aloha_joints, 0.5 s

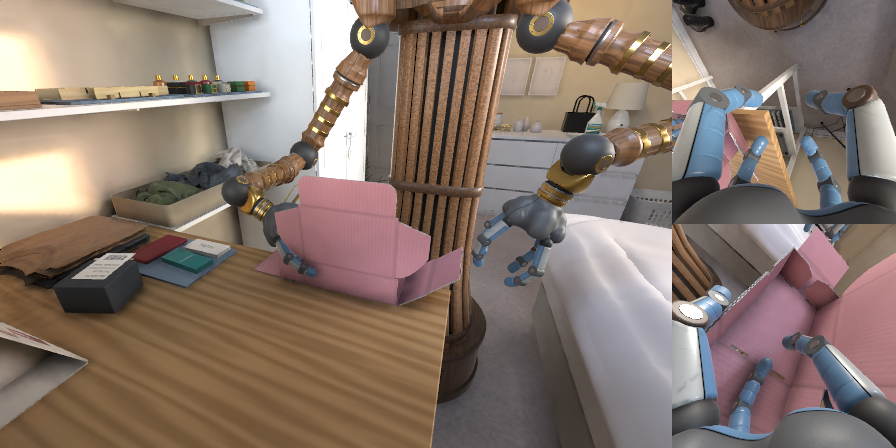R joints 84 31 -87 93 90 -90 10, 549 -208 819, -5 85 -52, 100 0 -9, 167, tips 0 -103 179, 10 0 179, 6 84 181, -41 1 175. L joints 76 71 -119 126 69 -61 -2, 469 210 835, 3 -37 -93, -56 76 -33, 87, tips 0 54 179, 53 0 179, 0 -52 178, -53 0 179. Torso joints 379. Base. Camera 1193 98 1235, -84 -35 -42, -38 92 -1
[1.331, 1.240, -2.072, 2.204, 1.198, -1.058, -0.028, 0.44, 0.000, 0.054, 0.179, 0.053, 0.000, 0.179, 0.000, -0.052, 0.178, -0.053, 0.000, 0.179, 1.459, 0.537, -1.517, 1.618, 1.564, -1.578, 0.178, 0.86, 0.000, -0.103, 0.179, 0.010, 0.000, 0.179, 0.006, 0.084, 0.181, -0.041, 0.001, 0.175, 0.379, 0.000, 0.000, 0.000]

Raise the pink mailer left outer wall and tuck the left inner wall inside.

[1.378, 1.098, -1.987, 1.909, 1.634, -0.981, -0.393, 0.45, 0.000, 0.054, 0.179, 0.053, 0.000, 0.179, 0.000, -0.053, 0.179, -0.053, 0.000, 0.179, 1.451, 0.531, -1.511, 1.594, 1.580, -1.580, 0.156, 0.78, 0.000, -0.102, 0.179, 0.010, 0.000, 0.179, 0.007, 0.077, 0.181, -0.057, 0.004, 0.178, 0.378, 0.000, 0.000, 0.000]
